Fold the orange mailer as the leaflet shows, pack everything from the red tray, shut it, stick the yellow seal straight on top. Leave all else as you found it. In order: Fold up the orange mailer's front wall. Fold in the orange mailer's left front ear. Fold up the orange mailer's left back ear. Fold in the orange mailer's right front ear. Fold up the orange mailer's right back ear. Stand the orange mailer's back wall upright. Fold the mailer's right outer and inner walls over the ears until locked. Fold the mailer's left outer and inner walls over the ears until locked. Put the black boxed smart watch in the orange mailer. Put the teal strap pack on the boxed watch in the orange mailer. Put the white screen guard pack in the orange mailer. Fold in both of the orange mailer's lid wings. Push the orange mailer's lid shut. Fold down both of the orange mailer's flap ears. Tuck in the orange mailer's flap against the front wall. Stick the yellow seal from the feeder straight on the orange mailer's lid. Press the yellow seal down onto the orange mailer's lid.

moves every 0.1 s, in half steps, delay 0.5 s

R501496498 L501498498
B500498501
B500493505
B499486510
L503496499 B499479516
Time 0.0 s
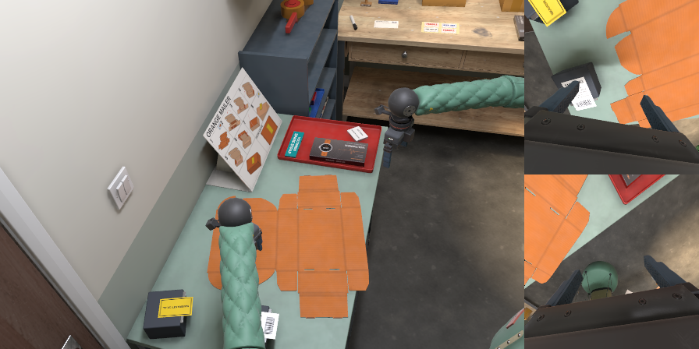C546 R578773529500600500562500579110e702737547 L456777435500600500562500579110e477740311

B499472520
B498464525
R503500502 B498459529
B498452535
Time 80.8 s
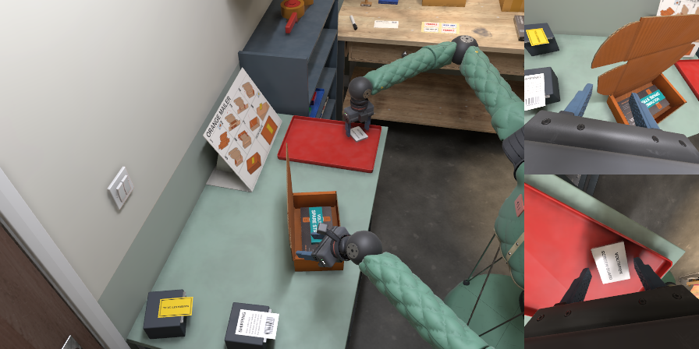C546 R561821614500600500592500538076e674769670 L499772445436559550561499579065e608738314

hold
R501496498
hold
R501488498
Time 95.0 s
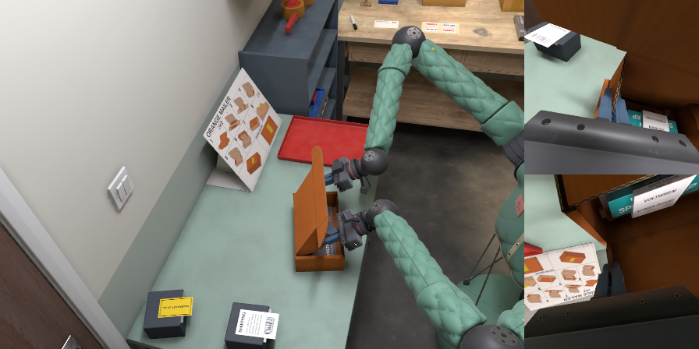C546 R511792519411545506492497400003e606729627 L510793459414552498496497600003e586727343

L503500499
hold
hold
R501498498498500499490 L503498499501500498517
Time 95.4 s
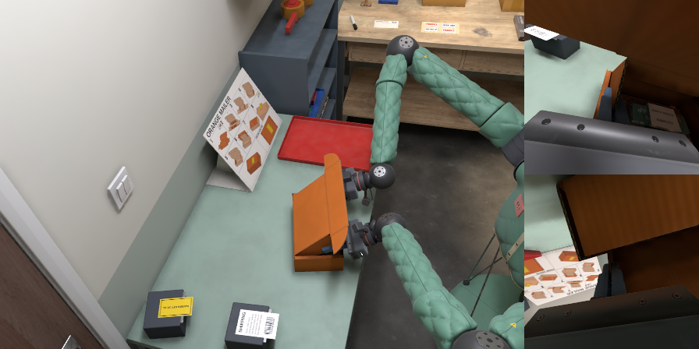C546 R514800519405530505493495400003e602737628 L513801459409540500498495600003e583734343

hold
hold
hold
L519482500
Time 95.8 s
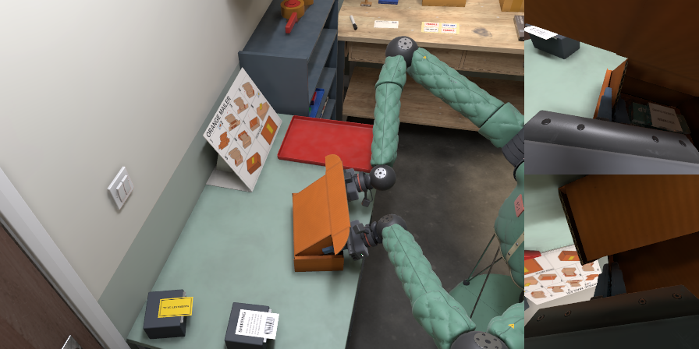C546 R514801519404529505494495400003e602738628 L513801459408540500498495600003e583734343

L550452497
R503498499 L574428497504496498500e526458492
L581420497508486491500
L573422499517472480500
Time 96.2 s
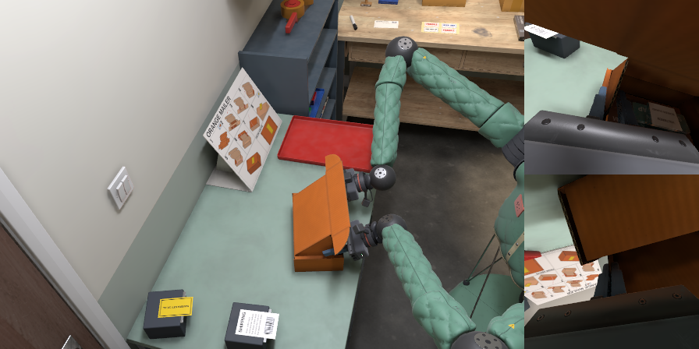C546 R514801519404529505493495400002e602738628 L513801459409541500498495600020e583734343

L567424498527458470500
L557426499533450464496
L544430501535446460500e498472527
L522434502535444460489e494478526
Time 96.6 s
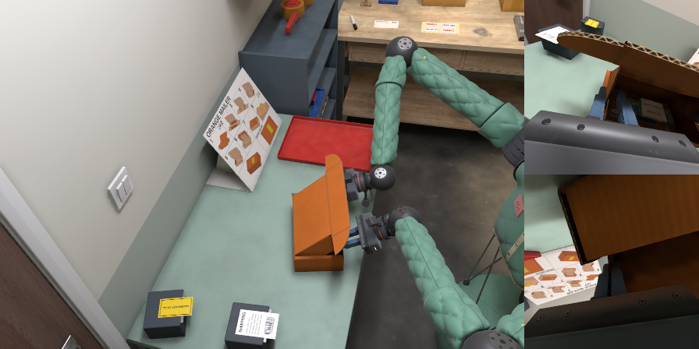C546 R514801519405529505493495400002e602738628 L526789459410543498494492599020e588726341

L498440503535444460500e486492527
L481448505535444460492e480504525
L474458505534446462500e477512523
L466472506534446462500e473520521
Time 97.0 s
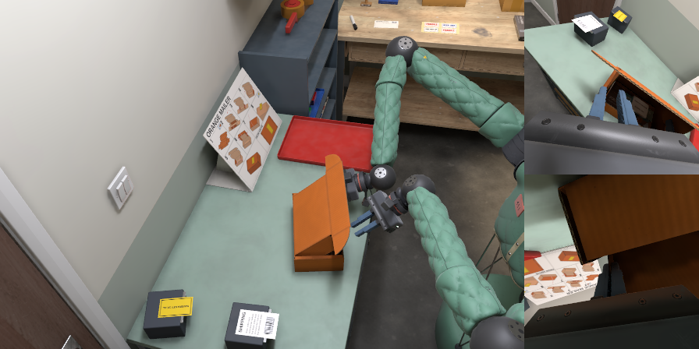C546 R514801519404529505494495400002e602738628 L537776458423562484463478591018e590720344

L456490507536446463500
L445510509535450465510
L434522509532452466500
L422532509526460471540
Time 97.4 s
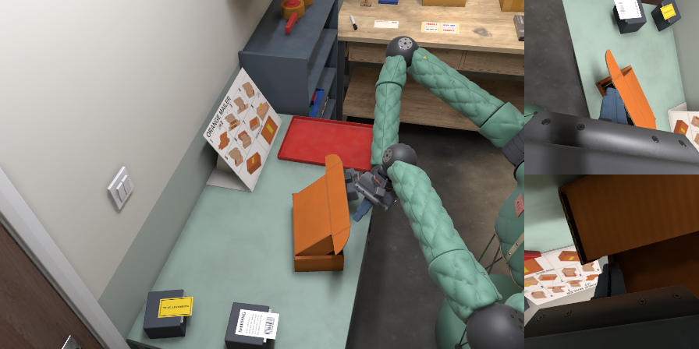C546 R514801519404529505494495400002e602738628 L536764460453585478425475561000e589716348

L416540508515476486500e460544532
L412544508508486495540e460540539
L407546507505490499536e460540544
L433544507504494500500e468536534
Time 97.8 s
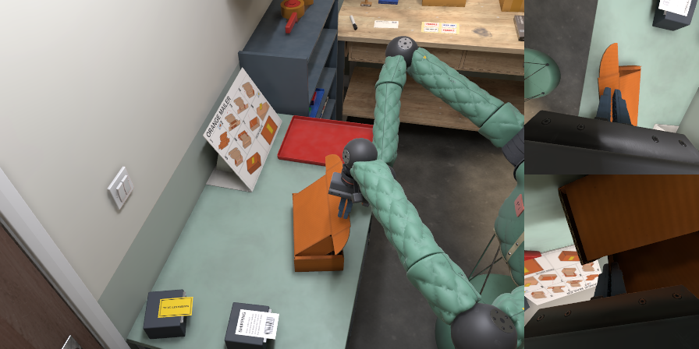C546 R514801519404529505494495400002e602738628 L525764462485598489403488523010e584721352

L482536503
L515526498
L524516495
R501498498500500500518 L515510498
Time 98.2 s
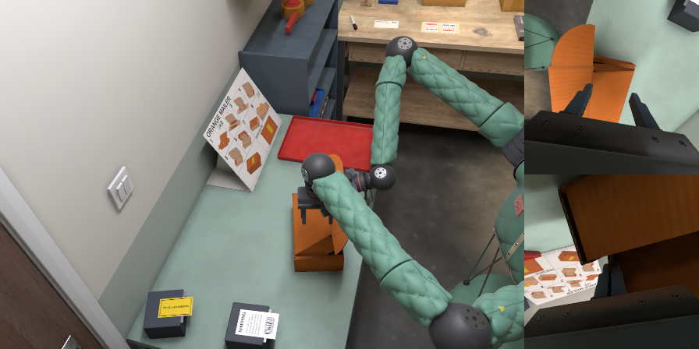C546 R514801519404529505494495400002e602738628 L504774464499600499400499503082e574732359

L507504500
hold
hold
R527492498
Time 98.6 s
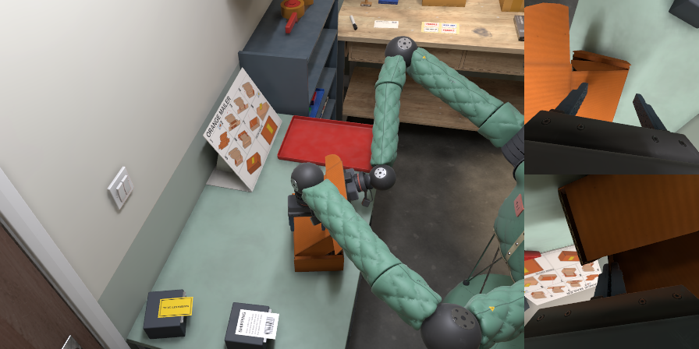C546 R514801519404529505494495400002e602738628 L503780464498600500400498502081e573734359

R567486498e511496509
R594480510507496497500e532490524
R594480530516488493500e562484549
R584482555526478488500e599486573 L505500499501500503500
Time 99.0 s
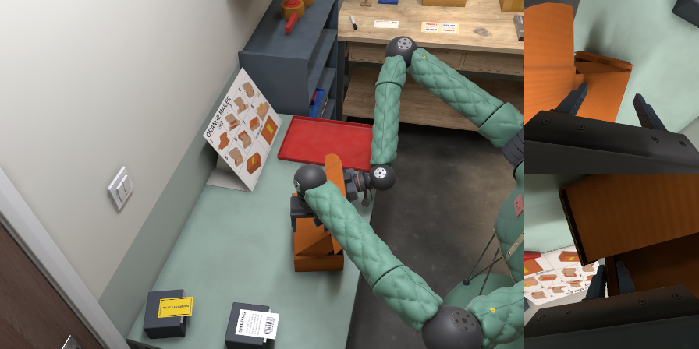C546 R514801519404529505494495400020e602738628 L504781464498600500400498502081e574735358

R572484571535470484500e626490585 L510504499501500505500
R556488573542466481500e632514588 L516510500501500510500
R540492566547462479500e620526576 L522514499500500516500
R527494560551458477500e606516556 L523520497500500519500
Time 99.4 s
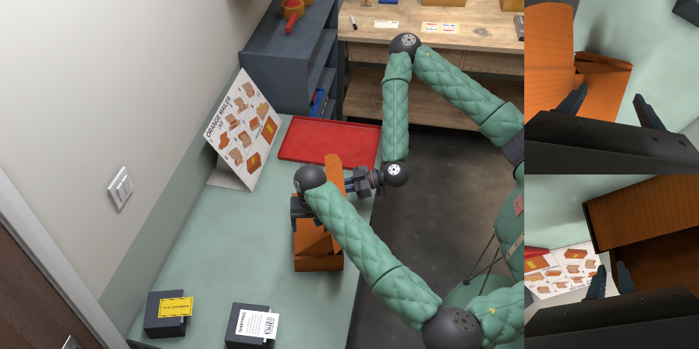C546 R528799520405530503496498400020e606736631 L504781464498600500400498502081e574735358

R520494552551458477500e587490533 L524522495500500519500
R516494547554456476507e570472516 L524524495501500522500
R511496539554456476500e545470503 L522524494501502522500
R505494531551458477524e514488499 L519524495499502521500
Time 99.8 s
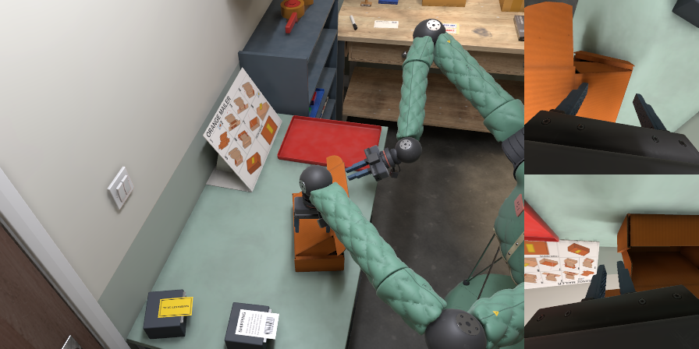C546 R541796535410542493519524405020e631735648 L506783464493600500400493502081e575735356

R498496520551458477500e481504493 L518528497500500519500
R492498509554458476522e455508490 L517530499501500522500
R487498499554456476500e434502477 L515534498502500524500
R479496485551458477517e418492465 L514534497500500523500
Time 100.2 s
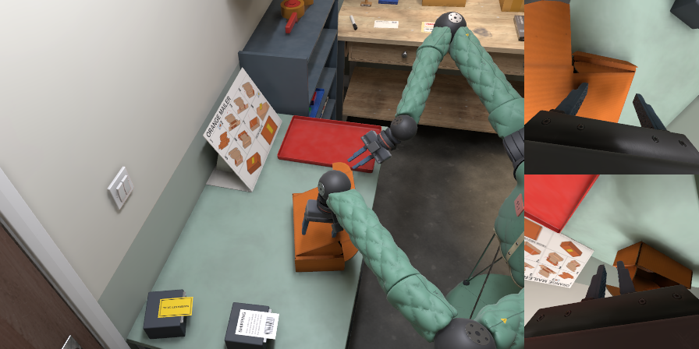C546 R545796546422561485552549430020e652735658 L510788464477597501403477502081e578736351

R469496465546462481500e400484450 L511528497500500519500
R460498446537470485500e391466433 L508520498499500513500
R455500431521484492500
R459500432 L504500498
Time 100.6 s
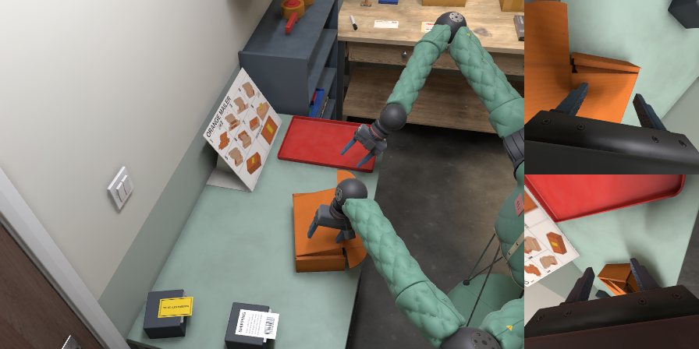C546 R544796550438578490576557471065e652734657 L514794464463593501407463502081e580737346

R477500453
R492496482
hold
hold
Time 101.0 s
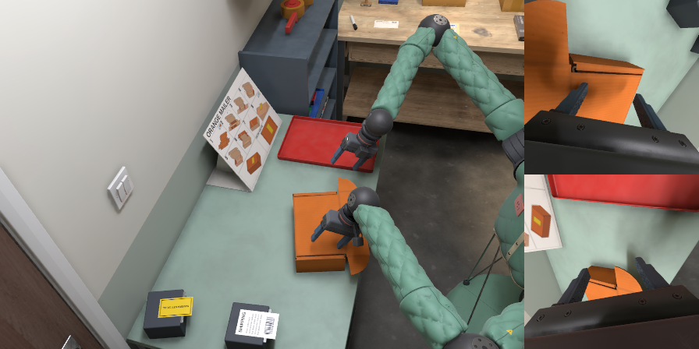C546 R537796542450587501587550507081e634730648 L515800464452588501412452502081e581738344

hold
hold
hold
R502506497
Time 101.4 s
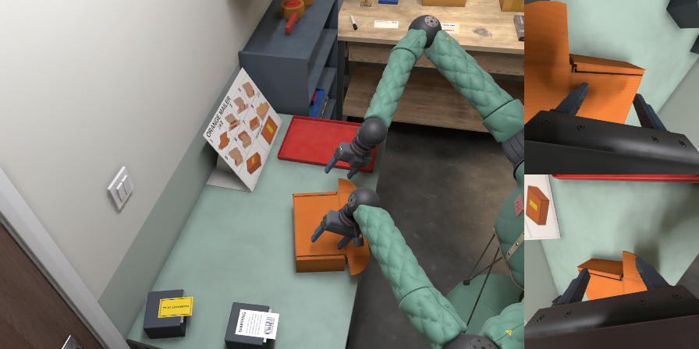C546 R532796534451587502587549509081e623725639 L515800464452588501412452502081e581738344

R502516497498498499500 L502496497
R503526495 L507484497
R503528495e482508491 L514470492502498501500
R503518495e485502491 L537468473
Re487502490 L557476450500500500500
L562484432497504501500
